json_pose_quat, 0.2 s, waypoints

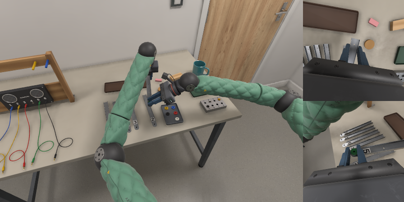R 804 147 137, 24 81 -53, 96 -28 1, 21. L 1003 91 122, 25 -7 -97, -28 -96 0, 23. Camera 256 331 744, 65 -23 -72, -34 -94 -2
{"right": {"position": [0.804, 0.147, 0.137], "rotation": [0.286, -0.697, -0.530, -0.389], "gripper": 0.021}, "left": {"position": [1.003, 0.091, 0.122], "rotation": [0.016, 0.982, -0.139, 0.130], "gripper": 0.023}}

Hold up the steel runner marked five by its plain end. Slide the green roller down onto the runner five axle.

{"right": {"position": [0.804, 0.148, 0.135], "gripper": 0.011}, "left": {"position": [1.002, 0.091, 0.122], "gripper": 0.000}}
